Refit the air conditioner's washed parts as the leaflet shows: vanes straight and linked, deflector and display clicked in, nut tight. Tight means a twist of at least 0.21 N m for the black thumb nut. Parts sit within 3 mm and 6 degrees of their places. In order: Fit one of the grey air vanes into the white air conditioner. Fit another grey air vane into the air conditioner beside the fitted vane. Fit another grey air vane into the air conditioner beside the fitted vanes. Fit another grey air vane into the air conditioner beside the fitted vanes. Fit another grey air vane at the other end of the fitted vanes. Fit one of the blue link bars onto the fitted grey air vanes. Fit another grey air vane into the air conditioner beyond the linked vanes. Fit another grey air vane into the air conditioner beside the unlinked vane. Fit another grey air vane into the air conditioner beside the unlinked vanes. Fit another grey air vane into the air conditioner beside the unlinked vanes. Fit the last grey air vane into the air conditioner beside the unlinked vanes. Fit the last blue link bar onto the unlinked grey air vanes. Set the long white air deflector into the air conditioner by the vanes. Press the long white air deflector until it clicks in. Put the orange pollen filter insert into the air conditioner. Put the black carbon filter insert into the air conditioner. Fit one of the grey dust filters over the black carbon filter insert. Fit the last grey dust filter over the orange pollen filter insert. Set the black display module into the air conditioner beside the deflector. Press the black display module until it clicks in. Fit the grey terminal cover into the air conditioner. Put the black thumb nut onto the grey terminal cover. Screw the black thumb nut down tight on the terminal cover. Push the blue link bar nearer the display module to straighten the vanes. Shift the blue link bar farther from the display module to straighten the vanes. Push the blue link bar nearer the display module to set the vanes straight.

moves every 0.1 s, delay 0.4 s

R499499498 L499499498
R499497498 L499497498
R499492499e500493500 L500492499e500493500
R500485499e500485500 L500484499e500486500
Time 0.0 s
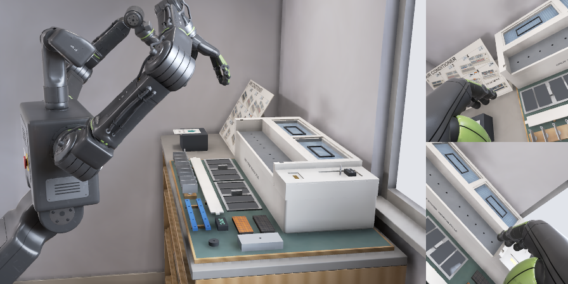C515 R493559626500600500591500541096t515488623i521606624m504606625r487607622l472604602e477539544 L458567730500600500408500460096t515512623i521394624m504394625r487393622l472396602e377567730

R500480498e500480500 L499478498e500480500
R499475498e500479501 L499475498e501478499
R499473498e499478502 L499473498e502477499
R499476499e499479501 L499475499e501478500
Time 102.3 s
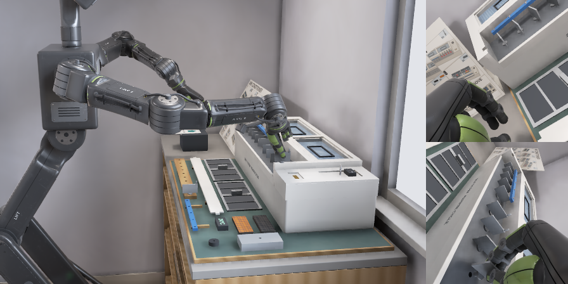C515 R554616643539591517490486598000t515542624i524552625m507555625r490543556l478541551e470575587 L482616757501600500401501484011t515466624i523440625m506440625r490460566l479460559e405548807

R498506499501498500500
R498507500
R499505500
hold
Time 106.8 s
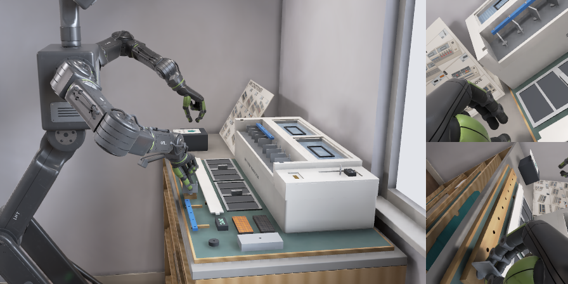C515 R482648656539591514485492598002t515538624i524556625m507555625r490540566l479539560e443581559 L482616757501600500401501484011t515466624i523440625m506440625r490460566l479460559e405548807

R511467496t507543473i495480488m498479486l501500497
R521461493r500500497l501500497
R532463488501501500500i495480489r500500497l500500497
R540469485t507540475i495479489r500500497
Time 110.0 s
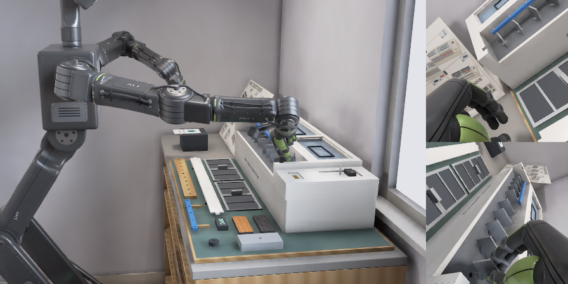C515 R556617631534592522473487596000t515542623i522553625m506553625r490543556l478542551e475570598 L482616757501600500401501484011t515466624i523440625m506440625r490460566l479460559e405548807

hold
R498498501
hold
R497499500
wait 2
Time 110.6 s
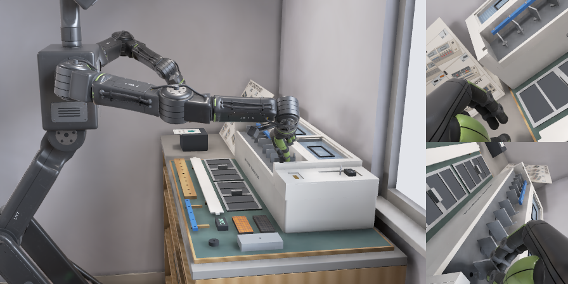C515 R556617631534592521473488596000t515542623i522553625m506553625r490543556l478542551e475570598 L482616757501600500401501484011t515466624i523440625m506440625r490460566l479460559e405548807

R498503500
R498507500501500501500
R498508500
R498506501500500500500
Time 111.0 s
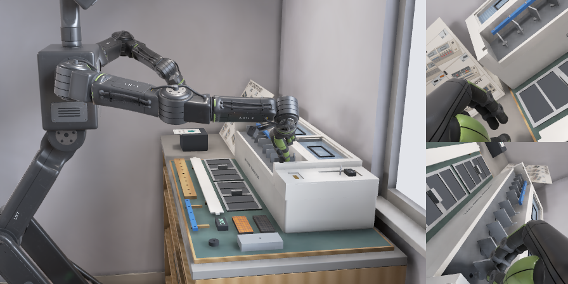C515 R555617631534592521473488596000t515542623i522553625m506553625r490543556l478542551e475570597 L482616757501600500401501484011t515466624i523440625m506440625r490460566l479460559e405548807

R498503500
hold
hold
R498500500t503530484i497483491m498483489
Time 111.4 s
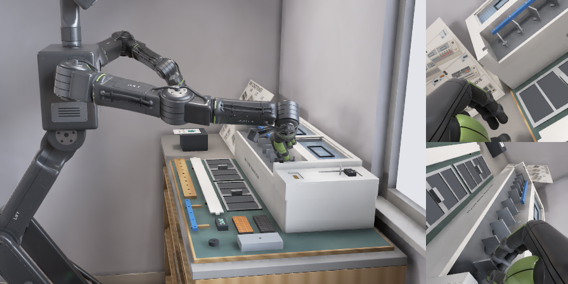C515 R555620631533592522474487596000t515542623i522553625m506553625r490543556l478542551e476571599 L482616757501600500401501484011t515466624i523440625m506440625r490460566l479460559e405548807

R498502500t501511496i499494498m499494497
R497502500t500499500i499501500m500501500
Rt500497500i498504500m500503500
Rt500496500i500505500m500505500
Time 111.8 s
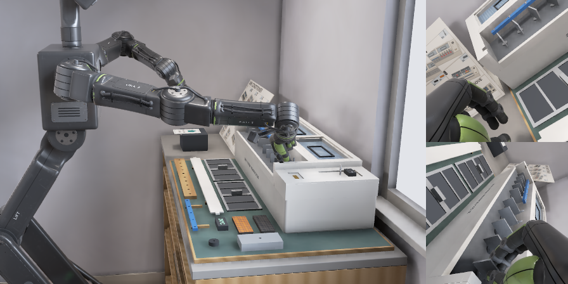C515 R555621631533592522474487596000t515542623i523553625m506553625r490543556l478542551e476572600 L482616757501600500401501484011t515466624i523440625m506440625r490460566l479460559e405548807

R498498500t500495500i500506500m500506500r500498504l501498502
R498488500t500495500i501504500r500499503l501497503
R497479500500501500500t501493501i501506500m500506500r500498507l500498505
R491478498500503500500
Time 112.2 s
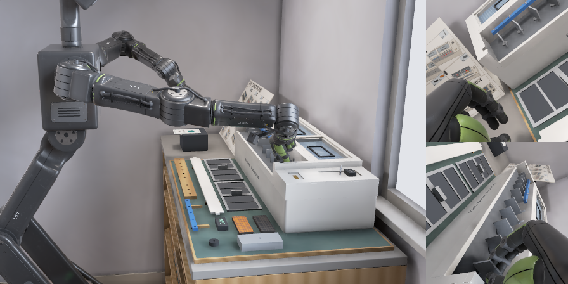C515 R555621631533592522474487596002t514539623i522556625m506555625r490543556l478542551e476572600 L482616757501600500401501484011t515466624i523440625m506440625r490460566l479460559e405548807

R485481496500506501500r500500504l500500503e483497462
R481484494500508502500r500500502
R475487494500512503500t500499500r500500502l501500502
R470492493499516504500
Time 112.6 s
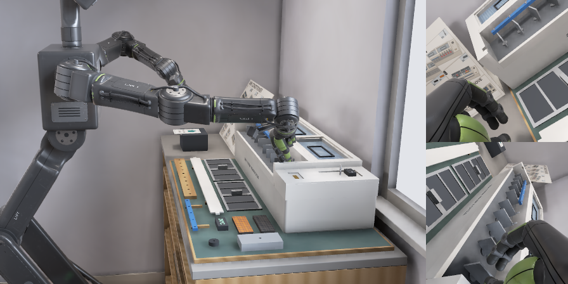C515 R555616631533592521475487596016t515532624i523563625m506563625r490541562l478539555e475571597 L482616757501600500401501484011t515466624i523440625m506440625r490460566l479460559e405548807

R467494492500517504500l500500502
R466496492501517504500r500500501
R466499491501518504500l500500501
R467500491501518505500
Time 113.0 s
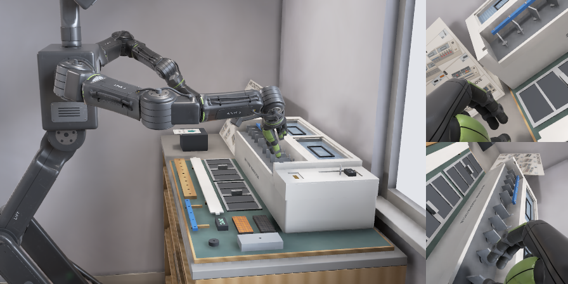C515 R548610628533593516487488598020t515530624i524565625m506564625r490540565l479539558e466570579 L482616757501600500401501484011t515466624i523440625m506440625r490460566l479460559e405548807

R467502491502518505500
R468503492502517504500
R468505492502517504500
R468506491502518504500
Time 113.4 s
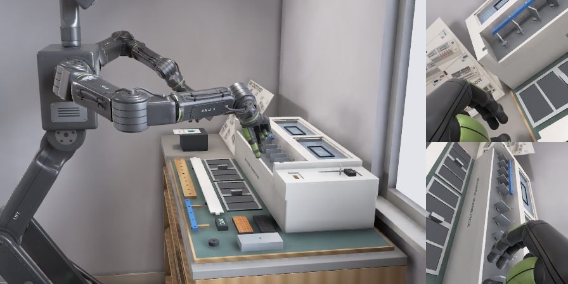C515 R532609623530595506518488598020t515529624i524565625m506564625r490540566l478539560e451568563 L482616757501600500401501484011t515466624i523440625m506440625r490460566l479460559e405548807

R468508491502518504500
R469510491502518504500
R470512491502518504500
R471513491503518504500
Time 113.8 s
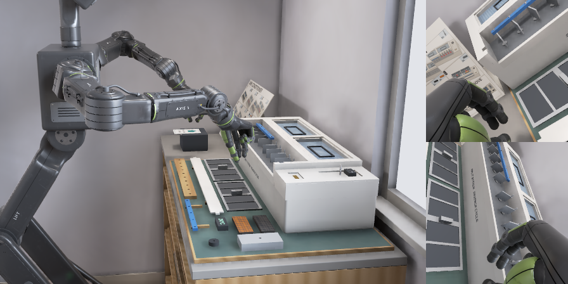C515 R518611619525597501544488589020t515529624i524565625m506564625r490540566l479539560e438565553 L482616757501600500401501484011t515466624i523440625m506440625r490460566l479460559e405548807

R472516492503518504500
R473518492503518503500
R475520493504518502500
R478523494504518503500
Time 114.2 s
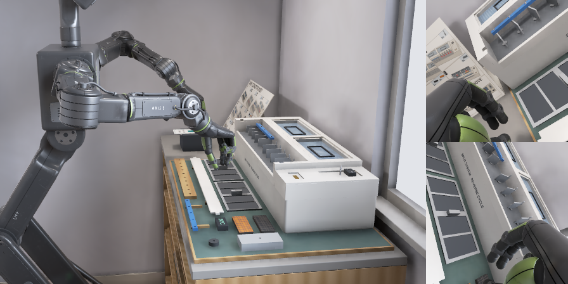C515 R506616615520598498564488576020t515529624i524565625m506564625r490540566l479539560e425563548 L482616757501600500401501484011t515466624i523440625m506440625r490460566l479460559e405548807

R481526495503518503500
R483528495503518502500
R486531495504518501500
R490533497504517501500
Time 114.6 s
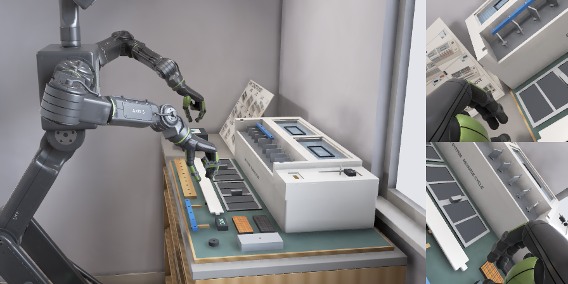C515 R493625611514599499585488552020t515529624i524565625m506564625r490540566l479539560e416560545 L482616757501600500401501484011t515466624i523440625m506440625r490460566l479460559e405548807

R493529499503514500500
R496523499502510500500
R498513500
hold
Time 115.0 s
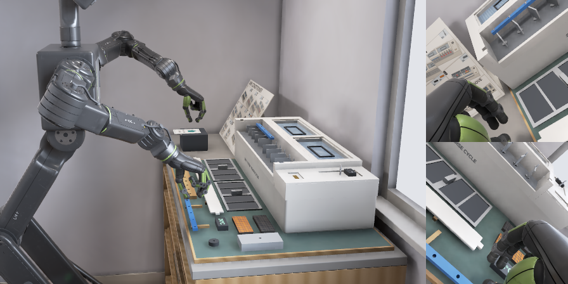C515 R487639609511599501596489527020t515529624i524565625m506564625r490540566l479539560e416561545 L482616757501600500401501484011t515466624i523440625m506440625r490460566l479460559e405548807

hold
hold
hold
hold
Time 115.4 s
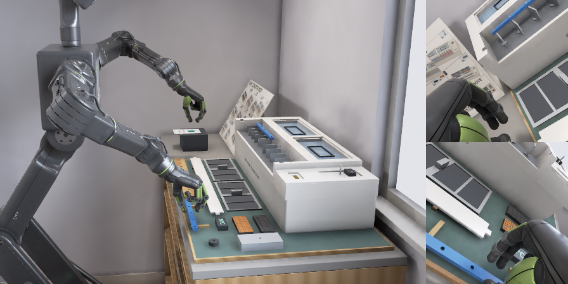C515 R486648609510599503598489515020t515529624i524565625m506564625r490540566l479539560e420565546 L482616757501600500401501484011t515466624i523440625m506440625r490460566l479460559e405548807

R500499499
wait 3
R500504500 L500500493t500512500i500488500m500488500
R500509500500500499500 L501503486t500518500i500482500m500482500
R499512500 L502516480t500516500
R499510501t500505500i500496500m500496500 L503530477501500499500
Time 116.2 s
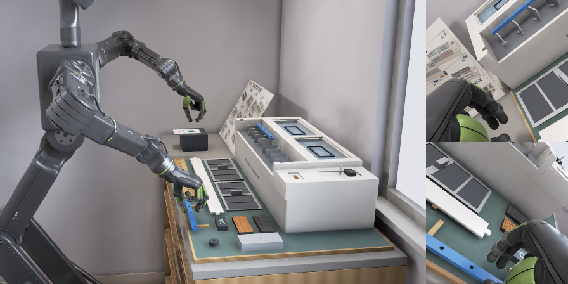C515 R486648608510599503598489515020t515529624i524565625m506564625r490540566l479539560e420565546 L482616757501600500401501484011t515466624i523440625m506440625r490460566l479460559e405548807

R499507501 L503537477e533513487
Ri500496500m500496500 L503539479500500499500e531516486
Rt500504500i500496500m500496500 L502540482e527520487
Rt500499500i500496500m500500501 L501539484500500498500e524522487
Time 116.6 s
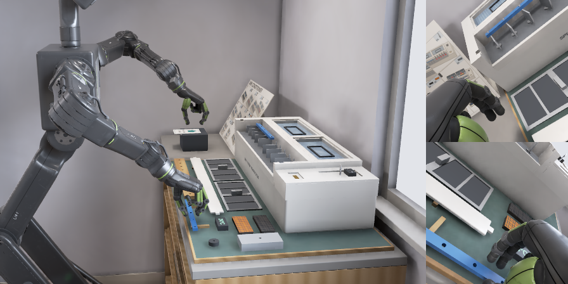C515 R486651608511599503598488515020t515529624i524565625m506564625r490540566l479539560e422566547 L483619751501600500401501484042t515482624i523424625m506424625r490460566l479460559e411548805

R499499500t500503499i500499499m500499499 L500534489
R499498500t501512496i499496498m500495497r500500498l500501498 L499527494
R499488501t502520493i498493497m499492496r500500497l501500497 L499513498
R502477502t502521492i498491497m499491496l501501497 L499503500
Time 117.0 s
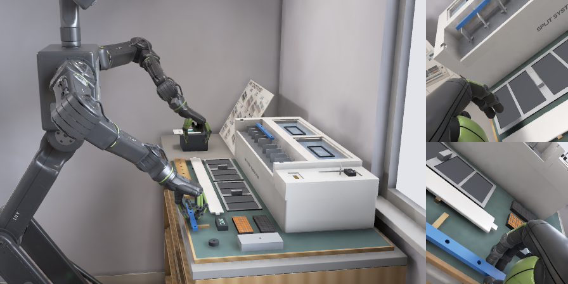C515 R486653609511599503598489515012t515533625i524560625m506560625r490540566l479539560e422567547 L485637742501600501401501484048t515485624i523422625m506422625r490460566l479460559e425556799

R511466507r500500497l501501497
R520460513t502519493r500500497
R528461517r500500497l500500498
R534464520r500500497l500500498e528503509
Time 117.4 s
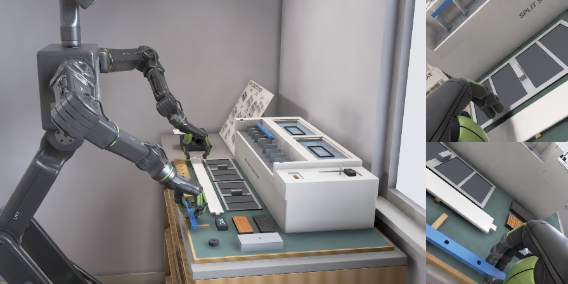C515 R486653608511599503598489515010t515534624i524559625m506559625r490540565l478539559e422567547 L485648738503600501401503484048t515485624i523422625m506422625r490460566l479460559e430563795

R537467522e534501512
R538469522i499490496r500501497l500501498 L499499500
R539472522
R540473523
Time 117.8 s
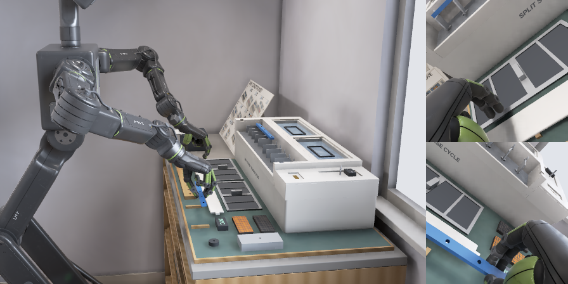C515 R494636613511599503598488515009t515536624i523560625m506559625r490540561l479540555e424565548 L485649738503600501401503484048t515485624i523422625m506422625r490460566l479460559e430563795

R540475524i498491497r499501498l500501499
R541477524
R542479525e536495529
R543480525e535492532
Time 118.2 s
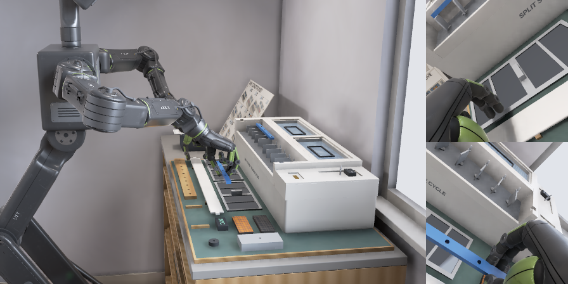C515 R511623623511599503598489515009t515536624i524559625m506559625r490541558l479541552e439566554 L485649738503600501401503484048t515485624i523422625m506422625r490460566l479460559e430563795

R544483525
R544487525
R544493525
R541500524
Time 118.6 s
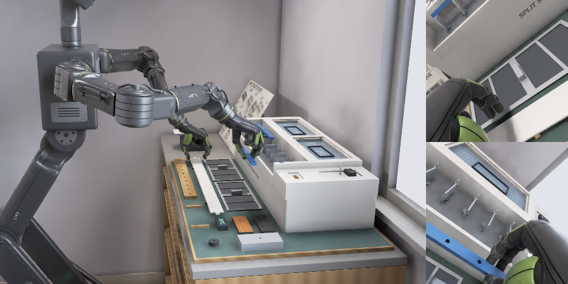C515 R530613634510599503598489515009t515536624i523560625m506559625r490542556l478542551e455565565 L485649738503600501401503485048t515485624i523422625m506422625r490460566l479460559e430563795

R529510516
R516515509
R505511502
Rt501518493i498490496r500501500
